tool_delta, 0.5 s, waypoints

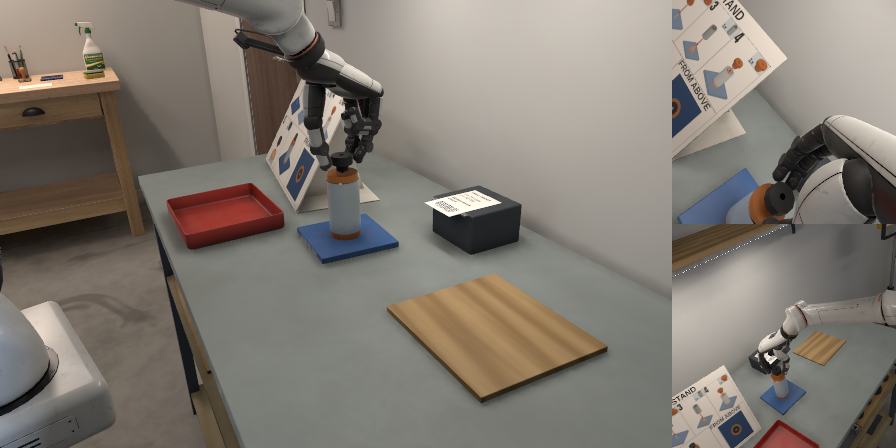R -8 280 934, 0 100 -1, 74 1 67, 46, tips 22 33 177, 33 100 178, 9 100 178, -14 57 94, -30 55 84. Base. Camera 1271, -2 41 91, 100 6 0

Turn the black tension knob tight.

R499501499499501436501t500501500i500500500m500500500r500500500l500500500 B500500500
